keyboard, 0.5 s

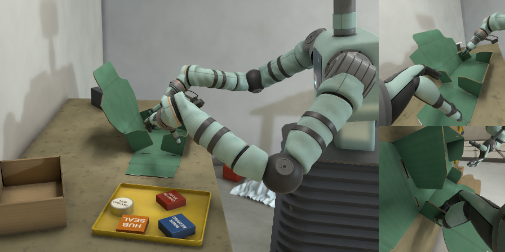R -115 477 1445, -71 69 14, -19 0 -98, 0, tips 12 31 104, 17 40 105, 3 43 105. L -54 434 1135, 18 84 51, 79 18 -58, 81, tips 13 11 103, 17 -88 105, 4 -90 105. Base. Camera 537, 1 34 94, 100 -4 0

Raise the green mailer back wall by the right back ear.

R> a20 f1 w3 k3 l15 thumb 1 0 0 L> d16 f16 s70 i7 q15 l9
